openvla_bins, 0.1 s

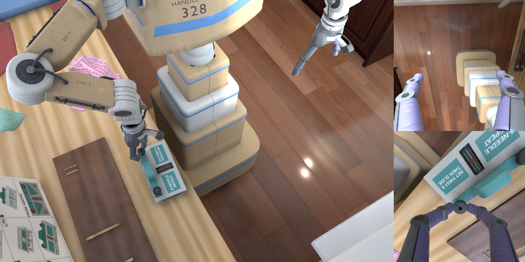R -173 59 1118, 2 50 86, -30 83 -48, 19, tips 0 -16 146, 0 19 146. L 349 -204 1048, 1 50 87, -87 44 -24, 126, tips 0 75 146, 0 -74 147. Base. Camera 1778, -1 -50 -86

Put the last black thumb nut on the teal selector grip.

128 129 130 128 128 128 9 128 128 128 128 128 128 128 128 128 128 128 128 255 128 128 128 128 128 128 128 128 128
